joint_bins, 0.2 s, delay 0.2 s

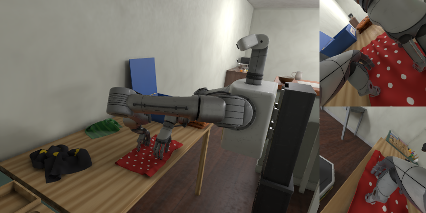R joints 59 45 -84 127 57 -45 7, 442 9 801, 0 0 -100, -1 100 0, 66, tips 12 10 134, 25 92 135, 6 92 135, -11 93 131. L joints 83 42 -102 104 97 -24 -21, 580 10 801, 0 0 -100, -1 100 0, 65, tips 12 -10 134, 25 -92 135, 7 -92 135, -11 -92 131. Torso joints 693. Base. Camera -34 971 1426, 46 -84 -31, -86 -50 7

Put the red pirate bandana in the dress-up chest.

127 128 128 127 128 129 127 163 128 128 128 128 128 128 128 128 128 128 128 128 127 127 128 127 128 128 128 160 128 128 128 128 128 128 128 128 128 128 128 128 128 128 128 128
